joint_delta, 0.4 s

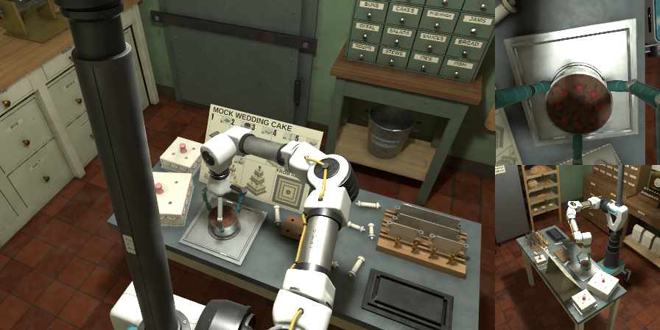R joints 109 3 -111 76 -73 73 110, 537 138 72, 0 1 -100, -74 67 0, 93, tips 0 -50 199, 45 28 200, -49 28 199. Torso joints 261. Base. Camera -180 -244 1098, 66 27 -70, 35 -94 -3

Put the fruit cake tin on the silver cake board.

R490498496494496495497485t499518498i470488495m533486495
